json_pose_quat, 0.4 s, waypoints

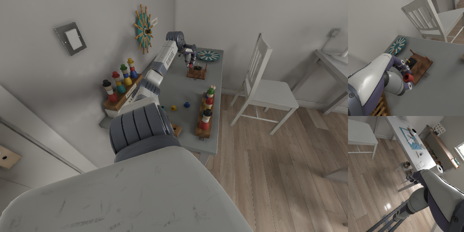R 621 66 1113, 0 0 -100, 100 0 0, 96, tips 15 -12 123, 21 106 124, 4 106 125, -13 107 122, -28 104 102. L 441 802 900, 13 9 -99, -85 -51 -16, 19, tips 15 -28 124, 24 -61 126, 6 -63 125, -10 -42 57, -21 -41 52. Base. Head 71 48. Camera 76 74 1309, 22 63 -75, 94 -33 0
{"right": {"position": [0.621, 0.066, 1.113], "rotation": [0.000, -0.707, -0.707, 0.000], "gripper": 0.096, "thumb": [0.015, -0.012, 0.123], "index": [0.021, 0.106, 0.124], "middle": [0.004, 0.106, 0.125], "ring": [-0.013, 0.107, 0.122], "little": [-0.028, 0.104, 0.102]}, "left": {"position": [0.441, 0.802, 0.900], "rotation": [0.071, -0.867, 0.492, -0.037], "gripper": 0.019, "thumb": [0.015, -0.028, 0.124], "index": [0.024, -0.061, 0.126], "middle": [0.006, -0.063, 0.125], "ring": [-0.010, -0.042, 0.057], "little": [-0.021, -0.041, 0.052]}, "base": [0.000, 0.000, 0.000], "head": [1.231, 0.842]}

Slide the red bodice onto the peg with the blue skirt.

{"left": {"position": [0.450, 0.701, 0.924], "rotation": [0.060, -0.788, 0.611, -0.047], "gripper": 0.004, "thumb": [0.017, -0.045, 0.119], "index": [0.022, -0.051, 0.123], "middle": [0.006, -0.055, 0.122], "ring": [-0.010, -0.044, 0.055], "little": [-0.022, -0.042, 0.050]}}
